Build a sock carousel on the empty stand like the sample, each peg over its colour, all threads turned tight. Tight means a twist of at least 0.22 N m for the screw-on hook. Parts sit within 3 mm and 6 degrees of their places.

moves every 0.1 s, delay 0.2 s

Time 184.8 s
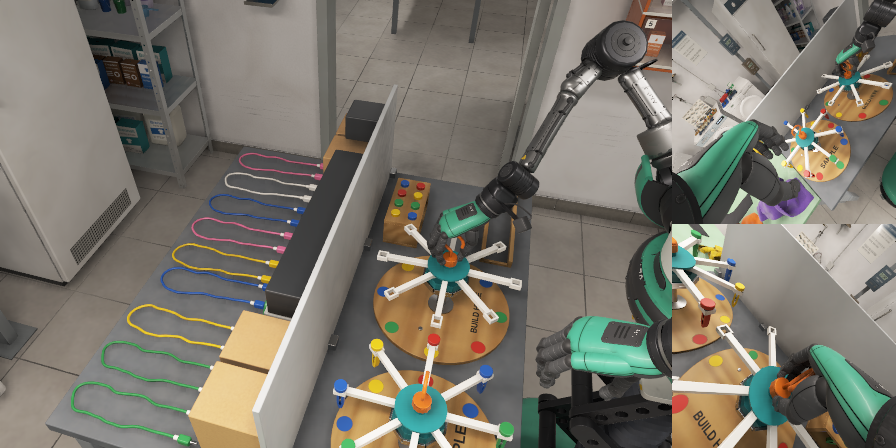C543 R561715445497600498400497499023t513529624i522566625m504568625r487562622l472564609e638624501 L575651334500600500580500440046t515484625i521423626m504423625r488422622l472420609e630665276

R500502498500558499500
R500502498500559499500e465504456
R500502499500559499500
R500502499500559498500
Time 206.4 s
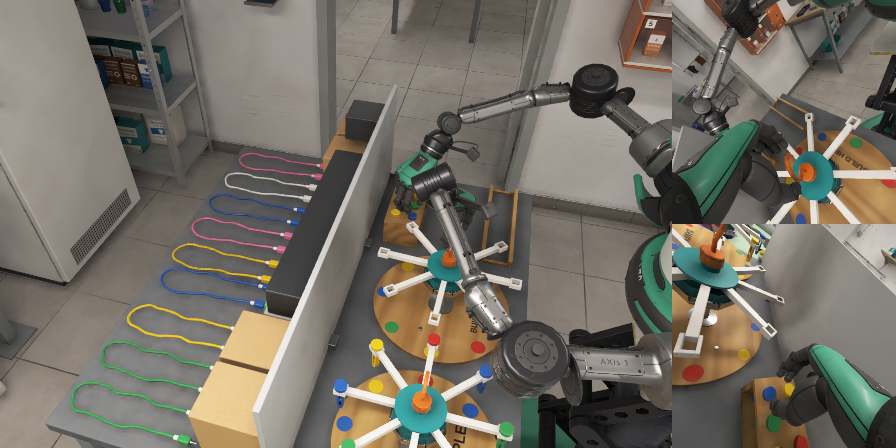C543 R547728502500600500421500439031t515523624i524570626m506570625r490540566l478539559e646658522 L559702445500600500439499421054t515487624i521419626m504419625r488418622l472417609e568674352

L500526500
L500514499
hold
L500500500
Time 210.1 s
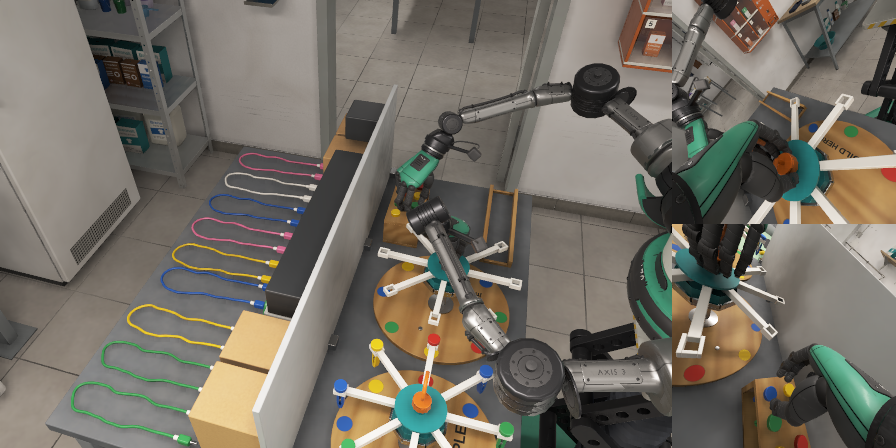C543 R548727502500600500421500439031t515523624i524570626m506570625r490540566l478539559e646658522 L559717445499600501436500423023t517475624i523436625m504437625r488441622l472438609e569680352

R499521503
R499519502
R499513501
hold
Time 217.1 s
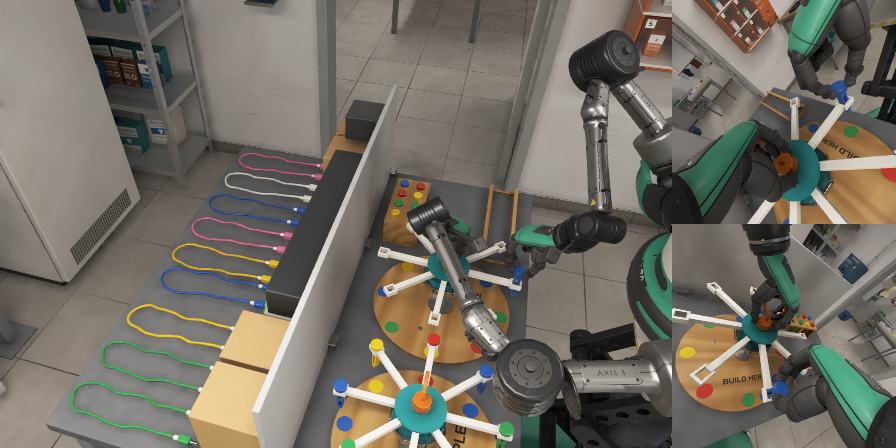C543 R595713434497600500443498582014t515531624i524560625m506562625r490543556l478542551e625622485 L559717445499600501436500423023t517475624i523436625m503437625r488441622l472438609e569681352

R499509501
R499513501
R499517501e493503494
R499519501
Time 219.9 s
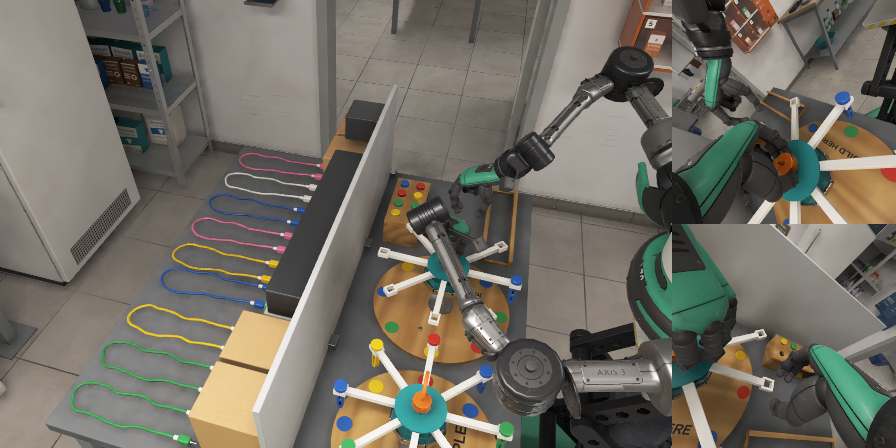C543 R574713483500600499414501550031t515523624i524569625m506570625r490539564l479539559e660649524 L559717445499600501436500423023t517475624i523436625m503437625r488441622l472438609e569681352

R460522549501485500500
R465527542501488500500r500500501
R471529534501490501500
R479526524500493501500
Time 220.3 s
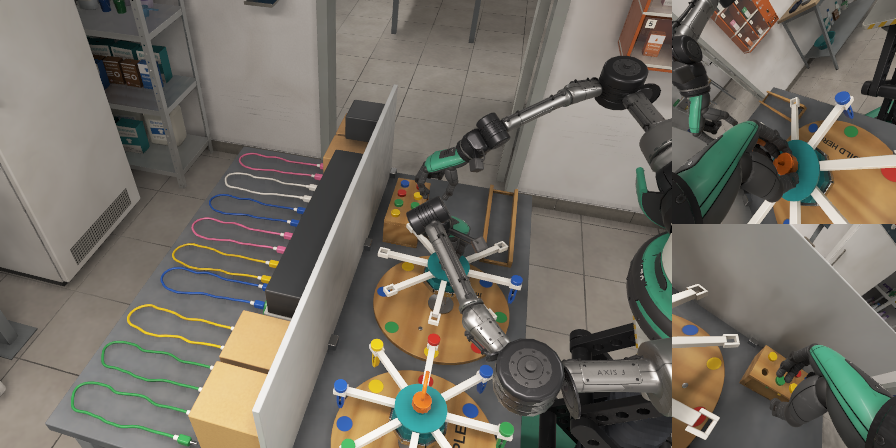C543 R558720504502600500404502529031t515523624i524570625m506570625r490540565l478539559e661655526 L559717445499600501436500423023t517475624i523436625m503437625r488441622l472438609e569681352

R486522515500496501500
R492513507e494501498
Re497498499
hold
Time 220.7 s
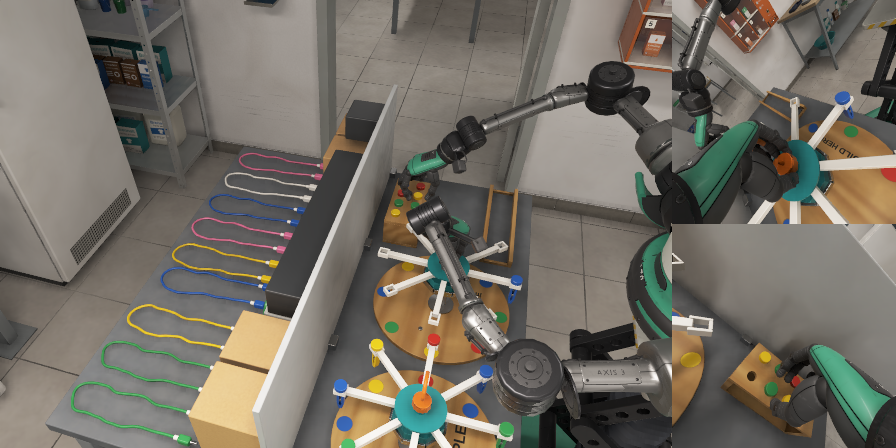C543 R551729513501600501402501521031t515523624i524570625m506570625r490540566l478539559e655658525 L559717445499600501436500423023t517475624i523436625m503437625r488441622l472438609e569681352

hold
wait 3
R499502500
hold
hold
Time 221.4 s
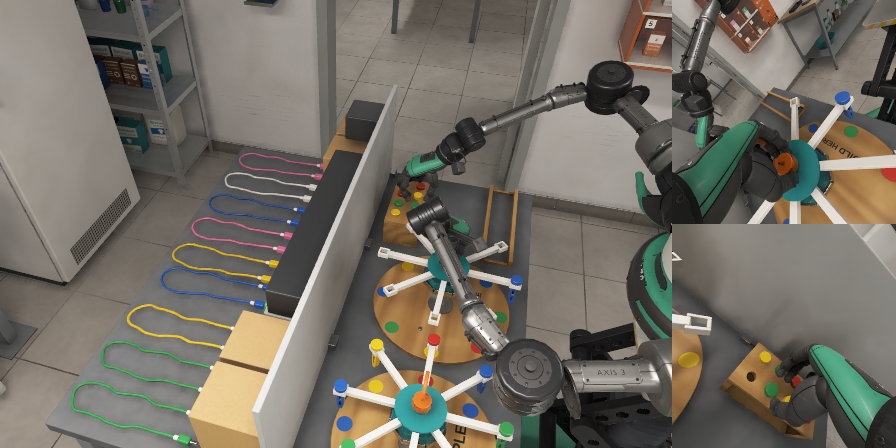C543 R551729513501600501402501521031t515523624i524570625m506570625r490540566l478539559e655658525 L559717445499600501436500423023t517475624i523436625m503437625r488441622l472438609e569681352

hold
R498508500
R498515500499500501500e499511501 Le501506499
R498517500e499511501
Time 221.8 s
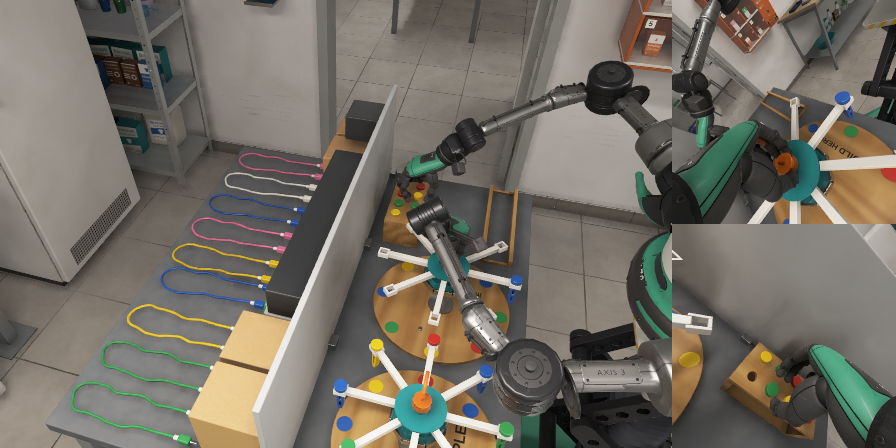C543 R551730513501600501402501521031t515523624i524570625m506570625r490540566l478539559e655658525 L559717445499600501436500423023t517475624i523436625m503437625r488441622l472438609e569681352

R499513501e500508501
hold
R499504501
Ri499500500
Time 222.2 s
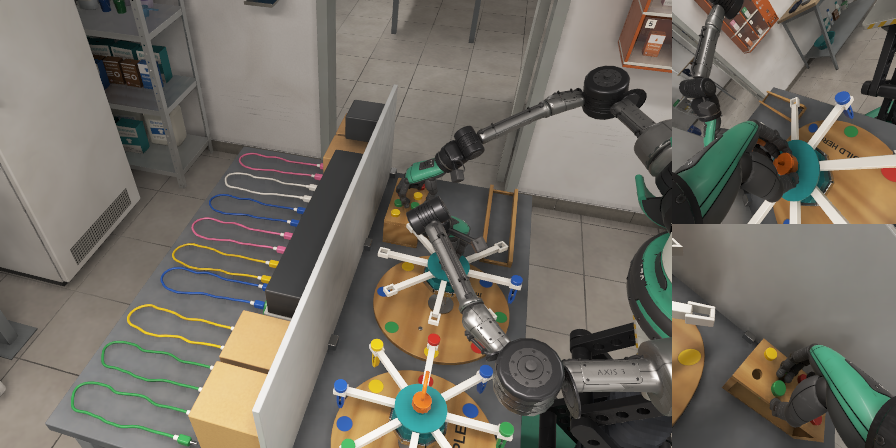C543 R551736512500600500402500521031t515523624i524570625m506570625r490540566l478539559e654661525 L559717445499600501436500423023t517475624i523436625m503437625r488441622l472438609e569681352

hold
Ri499501500
hold
hold
R499502501
hold
Ri501501500
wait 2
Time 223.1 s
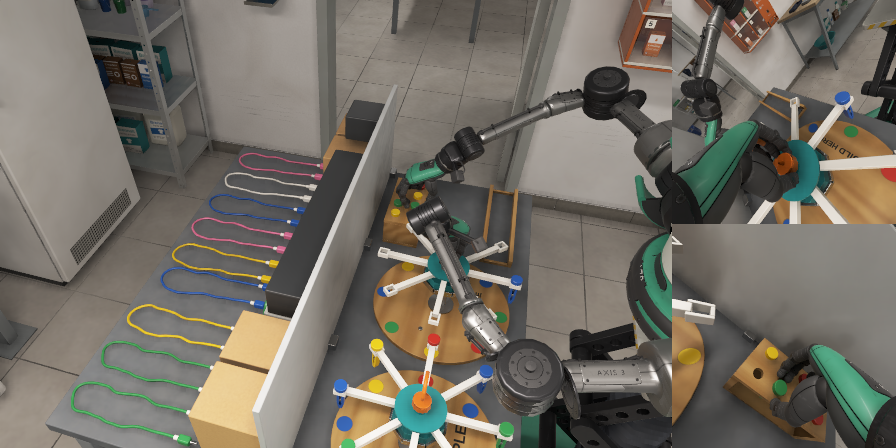C543 R551736513500600500402500521031t515523624i524570625m506570625r490540566l478539559e654661525 L559717445499600501436500423023t517475624i523436625m503437625r488441622l472438609e569681352

Rt500505500i500497500m500496500
hold
Ri500496500m500496500
Rt500499500i500496500m500496500
Ri500496500m500496500
Ri500496500m500496500
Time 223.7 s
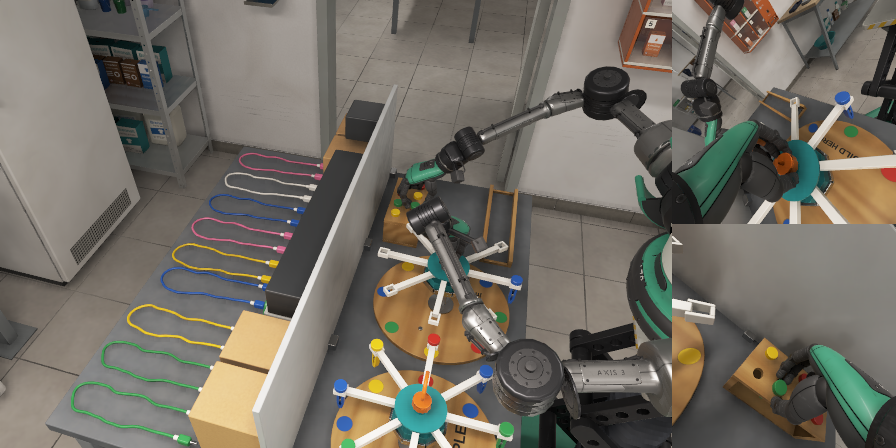C543 R551736512500600500402500521025t515526624i524567625m506565625r490540566l478539559e654661525 L559717445499600501436500423023t517475624i523436625m503437625r488441622l472438609e569681352

R499502501i500495500m500496500
Ri500495500m500496500
Ri500495500m500495500
Ri500494500m500501500
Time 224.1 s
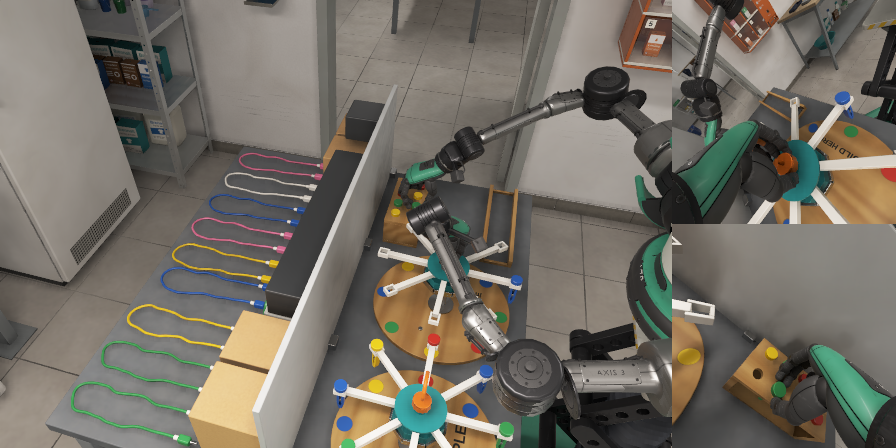C543 R551736513499600500402499521022t515525624i524564625m506561625r490540566l478539559e654661525 L559717445499600501436500423023t517475624i523436625m503437625r488441622l472438609e569681352

Ri500494500
Rt500501500i499498500m500499500
R500503500500500499500t501511498i498495498m500494498r500500499l500500499
Rt502520495i498491496m500489496r500500497l501500497
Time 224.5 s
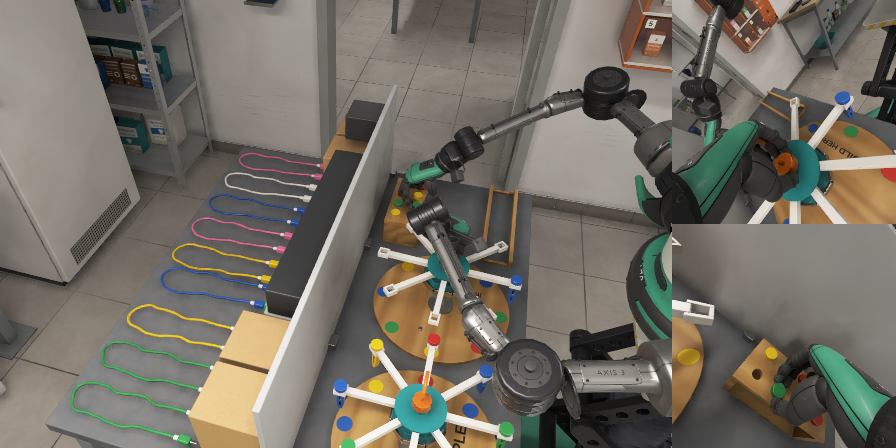C543 R551735513499600500402499521020t515525624i525559626m506561625r490540566l478539559e654661525 L559717445499600501436500423023t517475624i523436625m503437625r488441622l472438609e569681352

Rt503526491i498487494m499487494
Rr500500497l501501497
R499496501t502525492i497486495m499486494r500500497l501501497
R499485501t502524492r500500497
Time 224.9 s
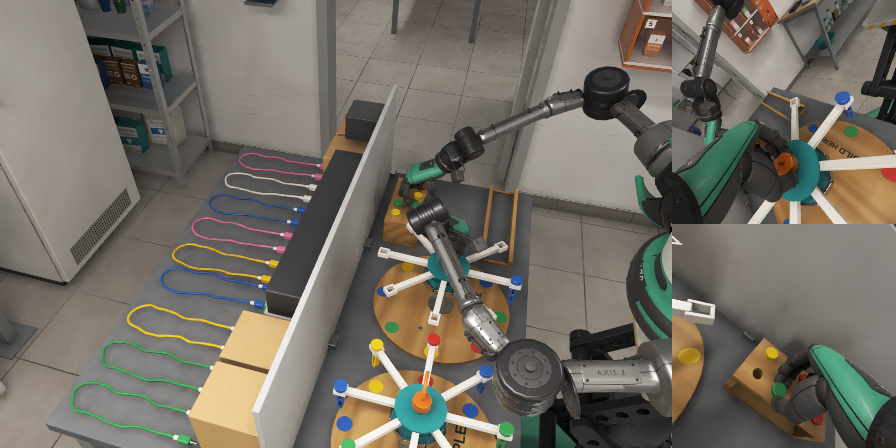C543 R551736513500600500402500521015t515528624i524558625m506559625r490540563l479539557e654661525 L559717445499600501436500423023t517475624i523436625m503437625r488441622l472438609e569681352

R499470500r500500497l500500498
R499458500
R501450497500502500500i497487495r500501497l500500498e509486500
R506446491500504500500e511485500
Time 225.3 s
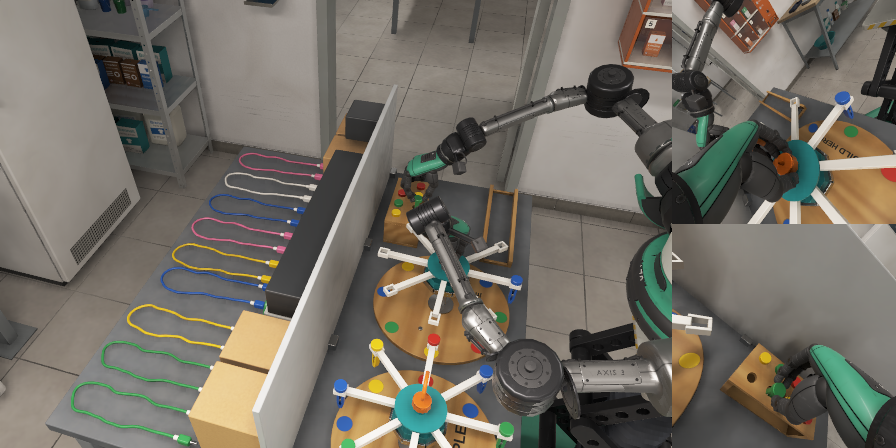C543 R551727512500600500402500521015t515528624i524558625m507558625r490540560l479540554e656660525 L559717445499600501436500423023t517475624i523436625m503437625r488441622l472438609e569681352

R515449480500509499500e512486500
R526461468499514499500r500501499l500501499e513489500
R533470460499519499500e510488499
R536478455500523499500e504486498
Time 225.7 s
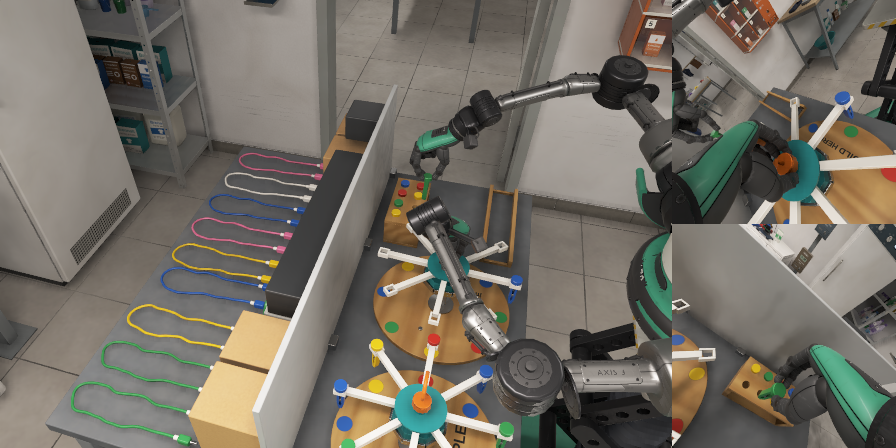C543 R558704505500600500406500533015t515528624i524558626m507558625r490541557l479540552e662654526 L559717445499600501436500423023t517475624i523436625m503437625r488441622l472438609e569681352

R537483453500525499500r499501499l500501499e495482495
R538489452500526499500
R538493452499525498500
R538497451499524498500
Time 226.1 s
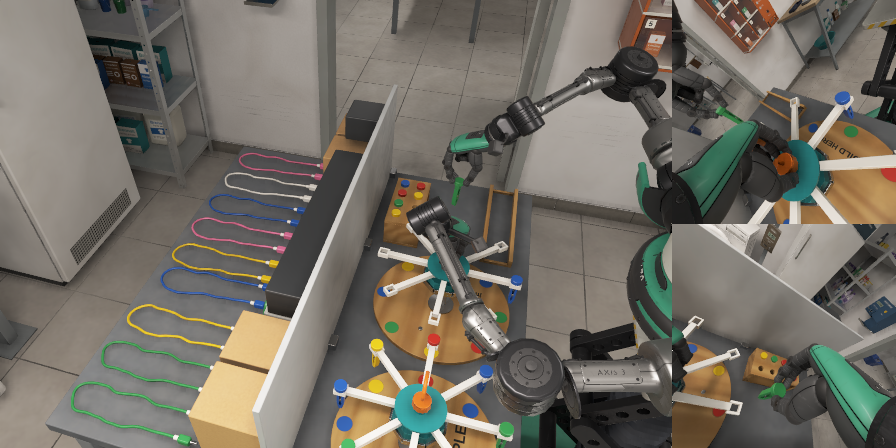C543 R572697488499600500419499559015t515528624i524558626m507558625r490542557l478541551e663649525 L559717445499600501436500423023t517475624i523436625m503437625r488441622l472438609e569681352

R536502454499521498500
R533507459500517499500e472478481
R524512470500512499500e476484484
R514517482499507499500e482494489
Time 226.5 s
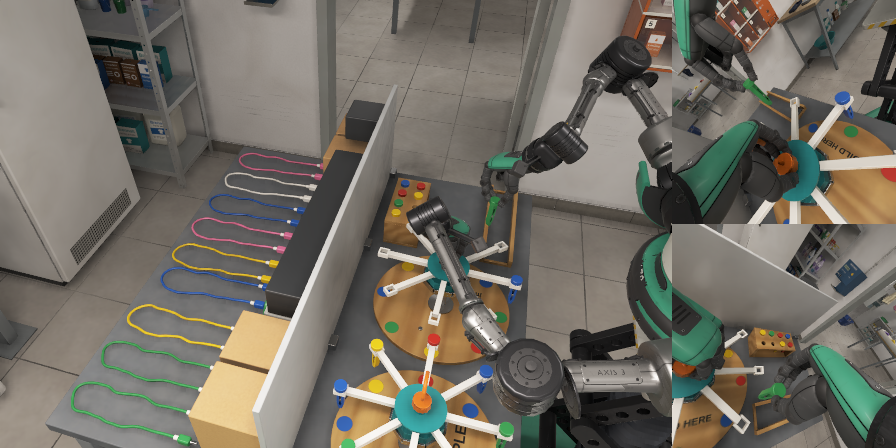C543 R589696467499600500444500583015t515528624i524558625m507558625r490542556l478542551e651638518 L559717445499600501436500423023t517475624i523436625m503437625r488441622l472438609e569681352

R505516492499504498500
hold
hold
hold
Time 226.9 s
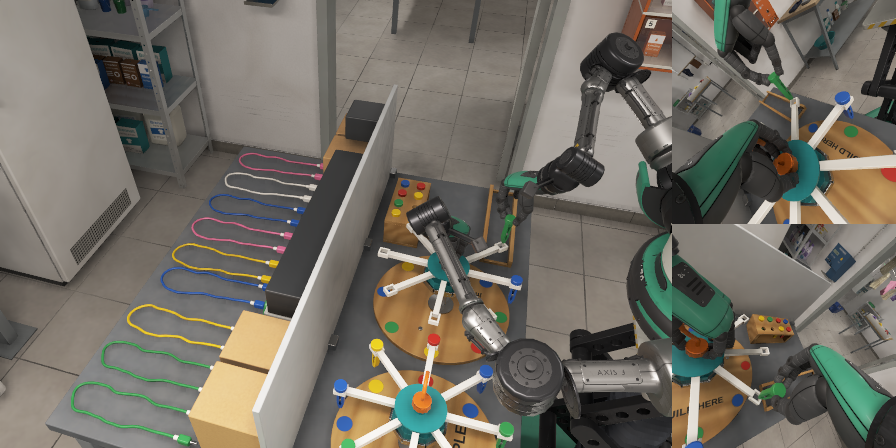C543 R594701462500600500450500587015t515528624i524558625m507558625r490542556l478542551e645637515 L559717445499600501436500423023t517475624i523436625m503437625r488441622l472438609e569681352

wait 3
R498500500
hold
hold
Ri498488495m499486493r500501499
hold
R497501501499498500500
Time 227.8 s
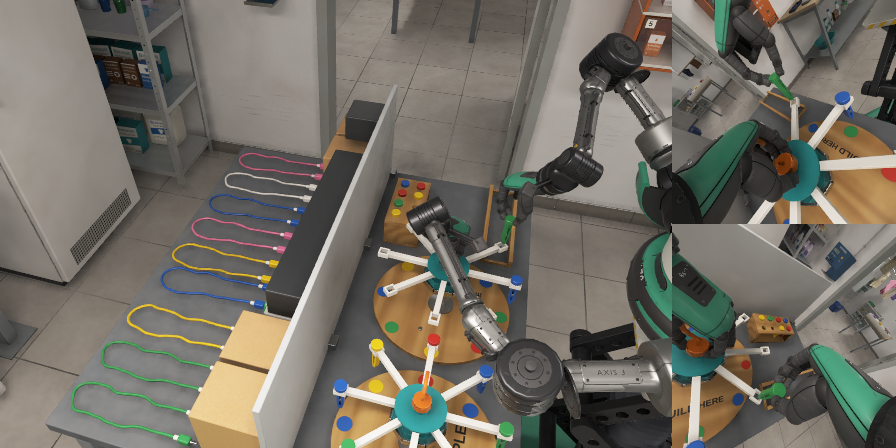C543 R593701462501600500450500587015t515528624i524558625m507558625r490542556l478542551e645637515 L559717445499600501436500423023t517475624i523436625m503437625r488441622l472438609e569681352

R495502502498494499500
R495505502498493498500
R497510502
R498510501
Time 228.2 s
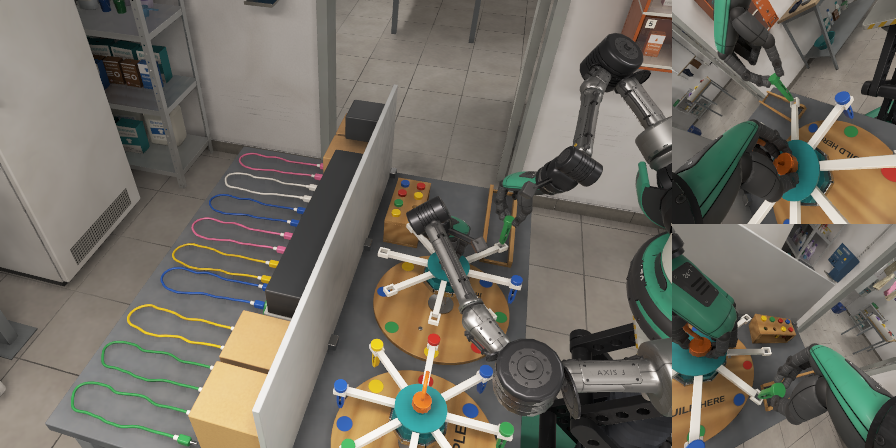C543 R593701462501600499447502585015t515528624i524558625m508558625r490543556l478542551e646638515 L559717445499600501436500423023t517475624i523436625m503437625r488441622l472438609e569681352

R499506501
hold
hold
hold
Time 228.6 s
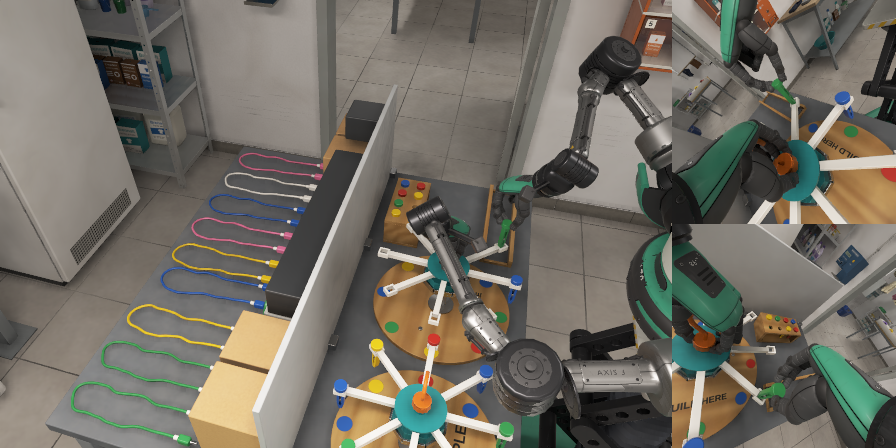C543 R592704462502600498444503583015t515528624i524558625m508558625r490543556l478542551e646639516 L559717445499600501436500423023t517475624i523436625m503437625r488441622l472438609e569681352

R499505502499499500500i497489496
R500510503498498501500
R501517503498499501500
R500520502
R499521501e495505500
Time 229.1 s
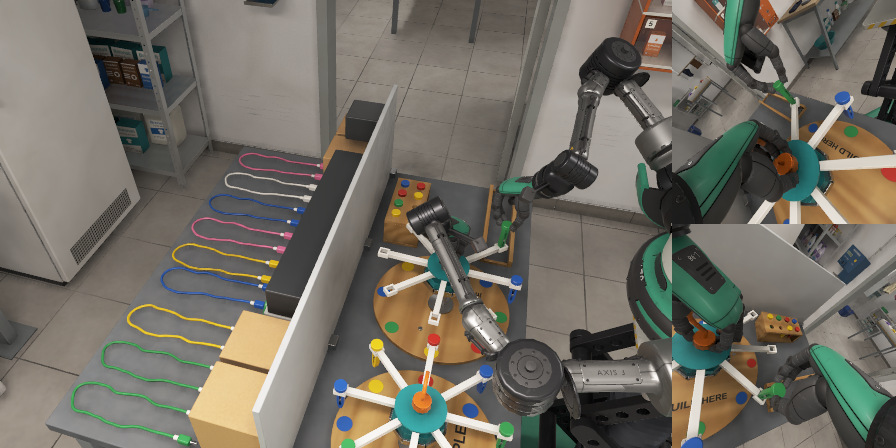C543 R593707463501600496443504582015t515528624i524558625m507558625r490543556l478542551e647642518 L559717445499600501436500423023t517475624i523436625m503437625r488441622l472438609e569681352

R499520500e494503499
R499513500
R499507501
hold
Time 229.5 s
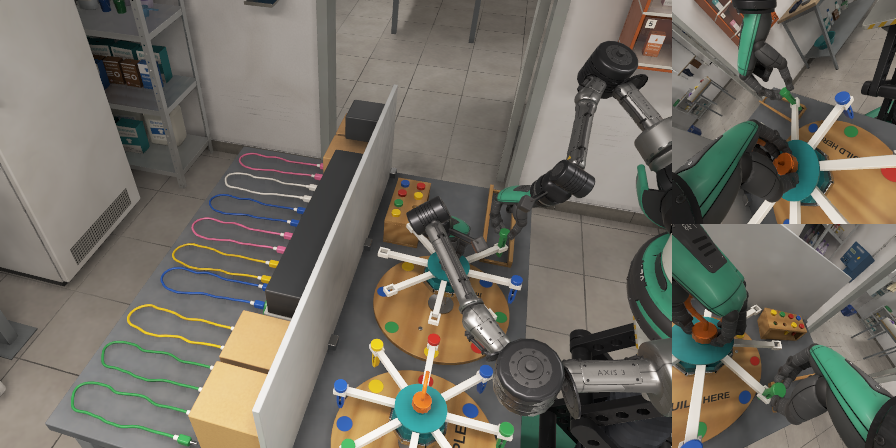C543 R593713463501600496443504582015t516528624i524558625m507558625r490543556l478542551e646643518 L559717445499600501436500423023t517475624i523436625m503437625r488441622l472438609e569680352

hold
R498507500500498499500
R498511499500496499500
R498515500500496499500
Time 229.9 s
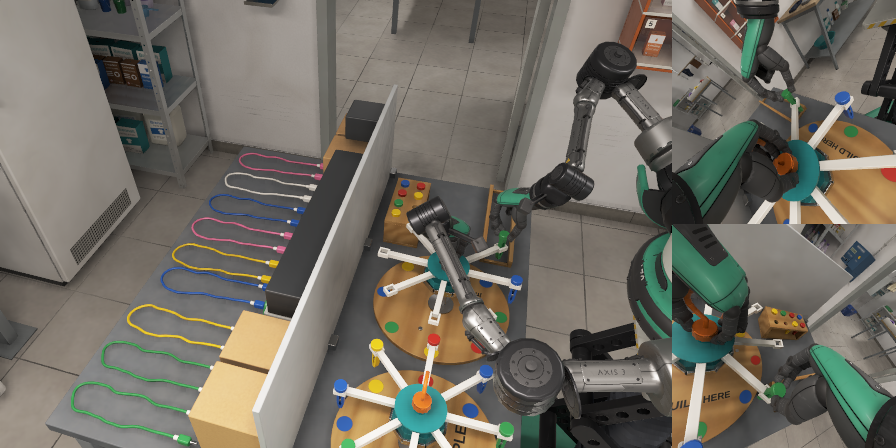C543 R593713463501600496443504582015t516528624i524558625m507558625r490543556l478542551e646643518 L559717445499600501436500423023t517475624i523436625m503437625r488441622l472438609e569680352

R499517500500496499500
R499517501
R499516501
hold
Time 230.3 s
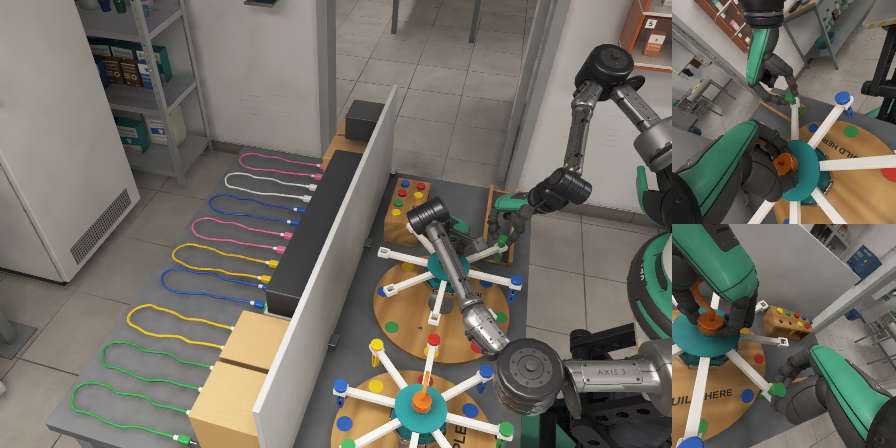C543 R593717463502600496439504579015t516528624i524558625m507558625r490543556l478542551e645645518 L559717445499600501436500423023t517475624i523436625m503437625r488441622l472438609e569680352

R499507501
R499506501t500526491i498490497
hold
R499505501t500520494i499493498m498490496
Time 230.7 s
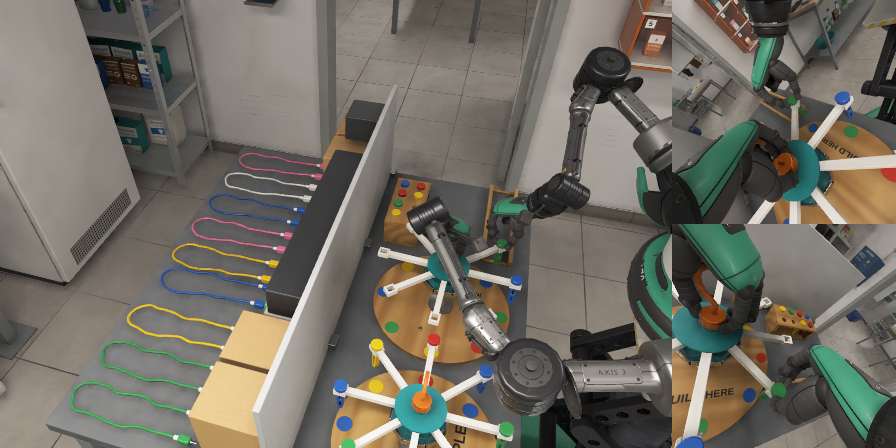C543 R593720463501600496438504578015t516527624i524558626m507557625r490543556l478542551e644646518 L559717445499600501436500423023t517475624i523436625m503437625r488441622l472438609e569680352

R499502501t500507499i500497499m499496499
R499498501t500499500i500501500m501500500
R499498501t500499500m501501500
R499498501t500499500i499502500m501502500
R497490502t500498499i499502499m500502499
R492482506t500495499i500507499m500507499r500499501l500499501
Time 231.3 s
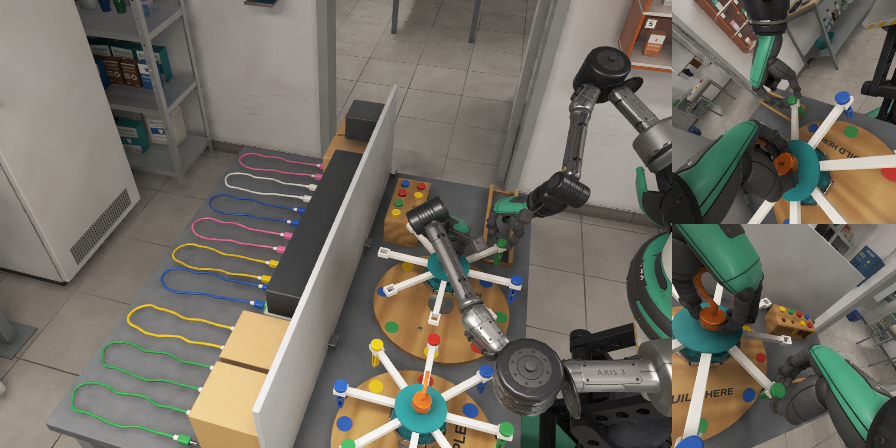C543 R593719463502600496438504578019t516525625i524560626m508559625r490543556l478542551e645646518 L559717445499600501436500423023t517475624i523436625m503437625r488441622l472438609e569680352

R480482515500498500500i500510500m499510500r500499502e512495503
R468488525500496500500t499499500i500508500r500500505l501498505e512499504
R458494533500494500500t499502501r500499504l501499504e510504505
R452499537501493501500i500501500r500499507l501498504e504508504
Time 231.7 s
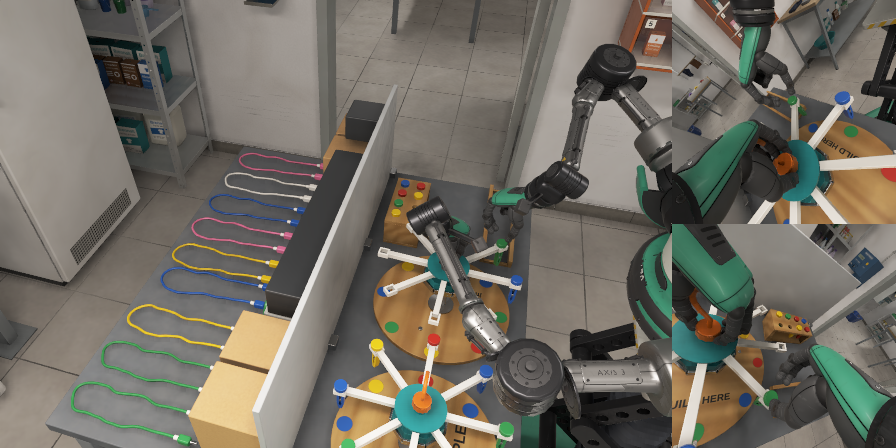C543 R589714465502600496437504578030t516521624i524566625m507566624r490542557l478541551e648645519 L559717445499600501436500423023t517475624i523436625m503437625r488441622l472438609e569681352

R450502539501491501500l501498503e501508503
R450503539501490501500t500501500r500499504e498505501
R450504539502490501500r500500502l500500502
R451508538502490502500
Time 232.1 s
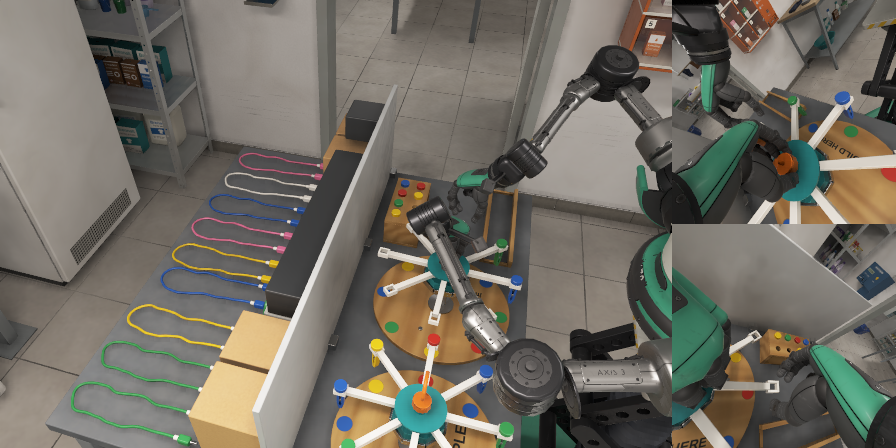C543 R571712479502600497430504571032t515523625i524570625m507570625r490540564l479538557e650647521 L559717445499600501436500423023t517475624i523436625m503437625r488441622l472438609e569680352

R452516537501491502500
R455524535501492501500l500501501
R462529529501493501500e481511494
R470530523501494502500e483510494
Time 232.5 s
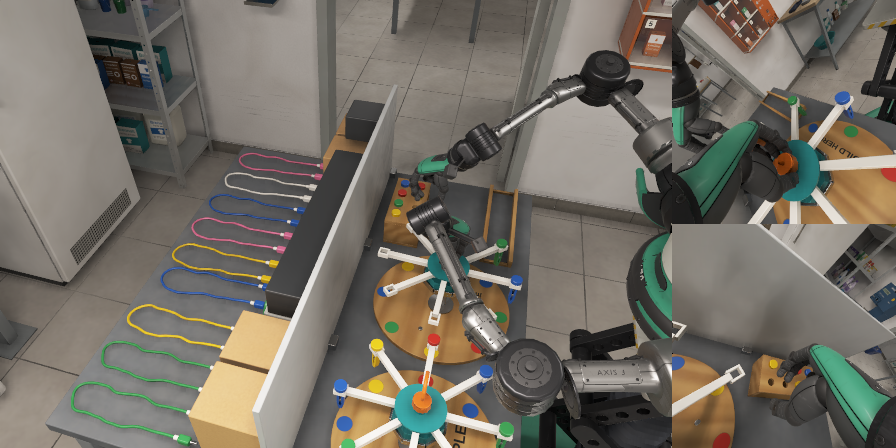C543 R551715495502600499420502561032t515523625i524570625m507570625r490540566l479538559e645650520 L559717445499600501436500423023t517475624i523436625m503437625r488441622l472438609e569681352

R480527515
R487523509500498501500
R493513504
hold
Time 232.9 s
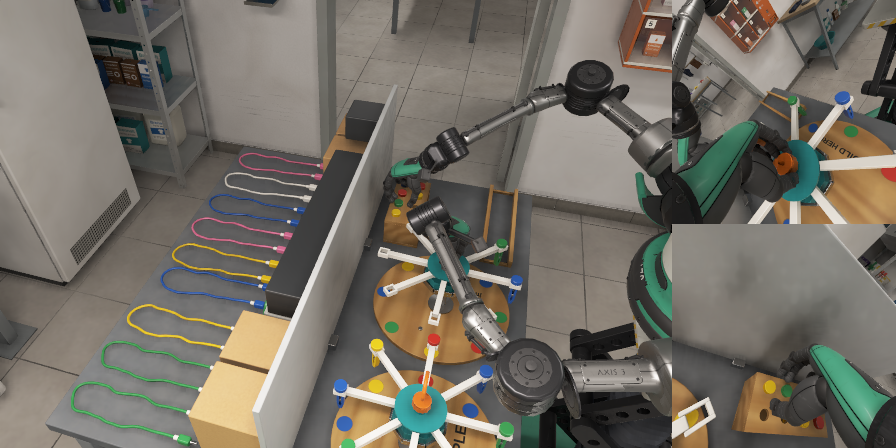C543 R539727505501600500416501554031t515523625i524570625m507570625r490541566l478539559e637655517 L559717445499600501436500423023t517475624i523436625m503437625r488441622l472438609e569680352

hold
hold
hold
hold
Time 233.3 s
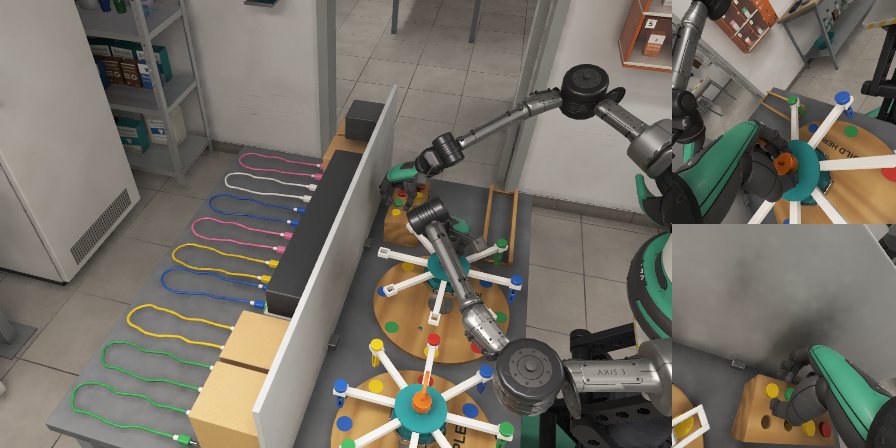C543 R538729505500600500415500553031t515523625i524570625m507570625r490541566l478539559e637656517 L559717445499600501436500423023t517475624i523436625m503437625r488441622l472438609e569680352

R498509501
R498516502
R499519502
R499516501
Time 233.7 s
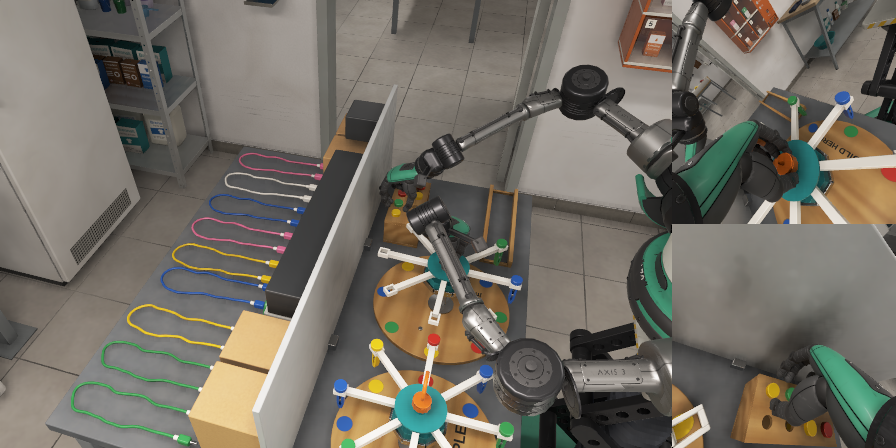C543 R537732506500600500415500553031t515523625i524570625m507570625r490541566l478539559e636657517 L559717445499600501436500423023t517475624i523436625m503437625r488441622l472438609e569680352

R499510501
hold
R499504501
hold
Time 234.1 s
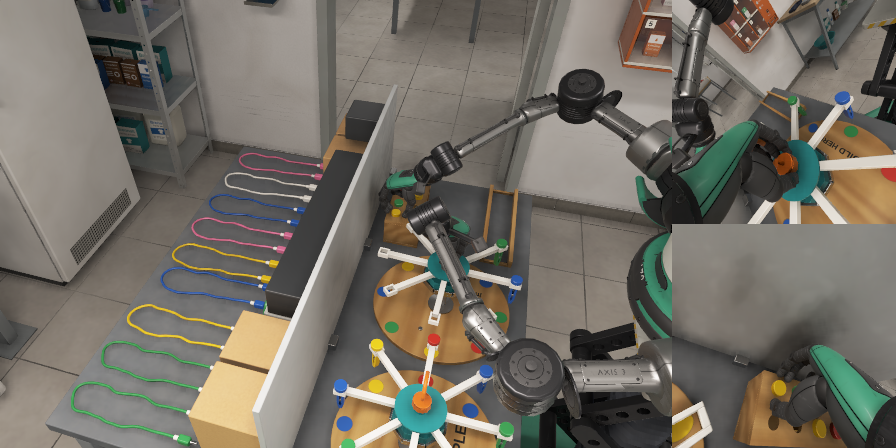C543 R537735506500600500415500553032t515523624i524570625m507570625r490541566l478539559e636659517 L559717445499600501436500423023t517475624i523436625m503437625r488441622l472438609e569680352

Rt500503500i500498500m500498500
Rt500505500i500495500m500495500
R499504501501500500500
Rt500506500i500495500m500495500
Rt500506500i500495500m500495500
Rt500506500i500495500m500495500
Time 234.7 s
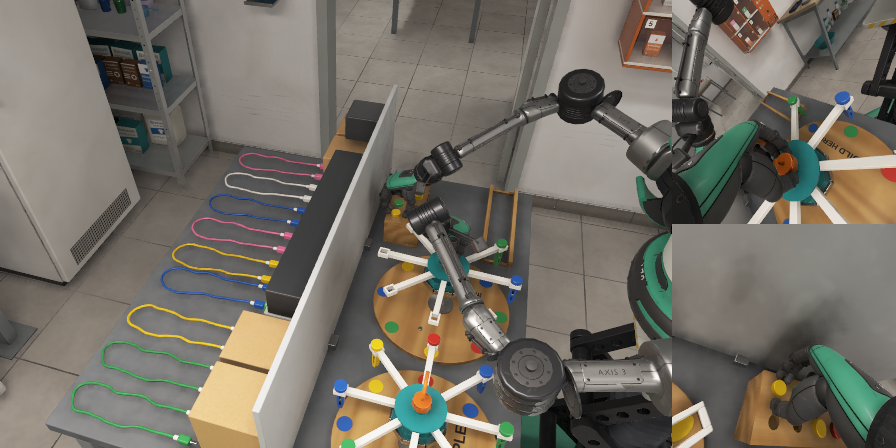C543 R537735506500600500415500553026t515524625i524566625m507566625r490541566l478539559e636659517 L559717445499600501436500423023t517475624i523436625m503437625r488441622l472438609e569680352

Rt500507499i500495500m500495500
Rt500502499i500497500m499500500
Rt501512496i499496498m499496498r500500499l501500499
Rt502522493i498492497m499492496r500500497l501500497
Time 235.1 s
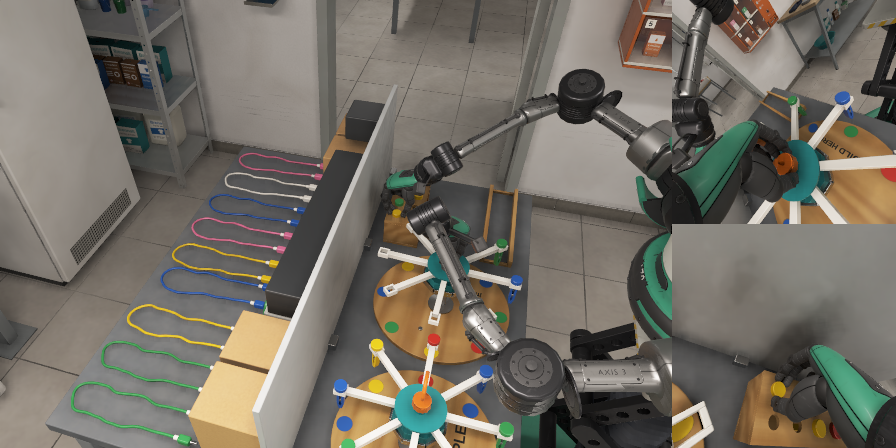C543 R537735506500600500415500553018t515528625i524561626m507561626r490541566l478539559e636659517 L559717445499600501436500423023t517475624i523436625m503437625r488441622l472438609e569680352

R499502501t503529490i498489496m500489495
R499492502t503527491i498488496r500500497l501500497
R499478502t503525491i498487495m500489495r500500497l501500498e504489501
R499461501l500500498e506483500
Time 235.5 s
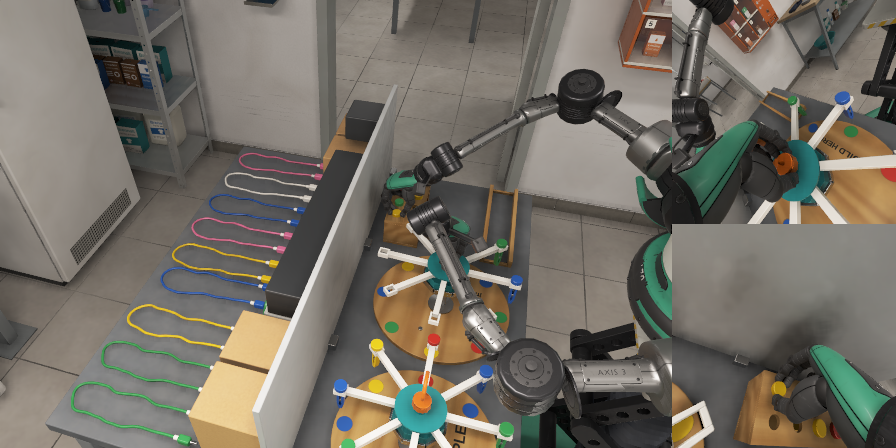C543 R538735505500600500415500553015t515530624i524561625m506560625r490540563l479539557e636659517 L559717445499600501436500423023t517475624i523436625m503437625r488441622l472438609e569680352

R500450499r500500497l500500498e509481501
R508444493e515480503
R518444487r500501497l500501498e519479504
R531454476500501499500
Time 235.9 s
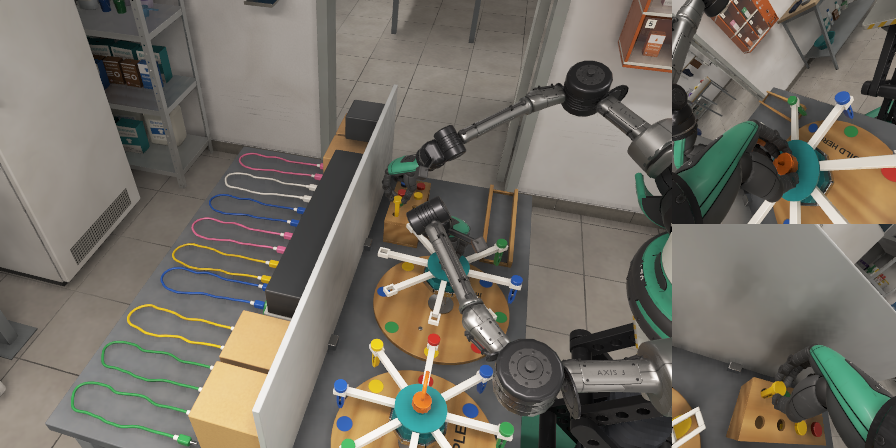C543 R538721506500600500415500553015t515531624i524561625m507561625r490540560l479539554e639653517 L559717445499600501436500423023t517475624i523436625m503437625r488441622l472438609e569681352

R541466469500502499500
R547476464500502499500r500501498l500501499
R549482464500502499500e525494506
R546491466499502499500e520496504
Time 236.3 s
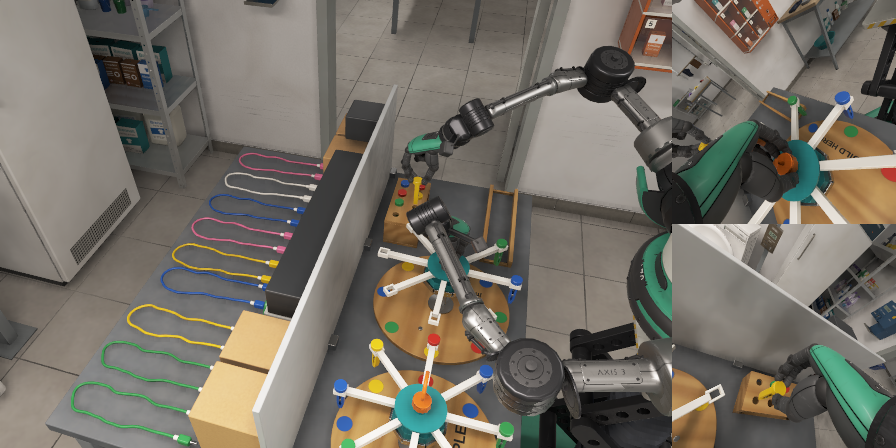C543 R550702497499600501416499554015t515531624i524561625m507561625r490541558l479540552e648646520 L559717445499600501436500423023t517475624i523436625m503437625r488441622l472438609e569680352

R540502470499502499500r499501499l500501499e515498503
R525513480
R512519490
R503515497
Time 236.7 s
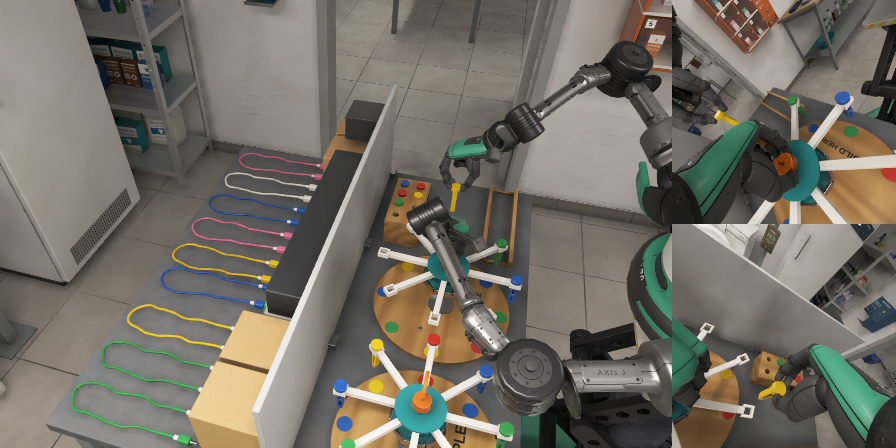C543 R569697483499600501418499557015t515531624i524561625m507561625r490542556l478541551e657645522 L559717445499600501436500423023t517475624i523436625m503437625r488441622l472438609e569681352

hold
R498502501500500499500
hold
hold
